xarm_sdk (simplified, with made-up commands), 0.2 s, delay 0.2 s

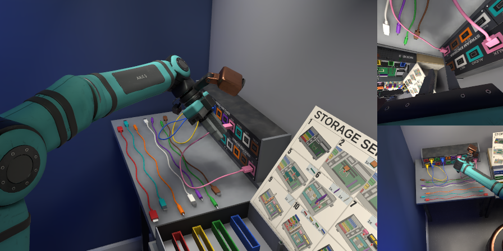R 717 -279 168, -9 -70 -71, 99 -14 0, 27. Camera -97 -401 641, 85 23 -48, 27 -96 2
arm.set_servo_cartesian([717.2, -278.6, 168.0, 179.6, 44.7, 81.9])
arm.set_gripper_position(206)

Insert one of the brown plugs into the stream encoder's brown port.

arm.set_servo_cartesian([671.1, -290.4, 155.2, 179.7, 45.1, 61.4])
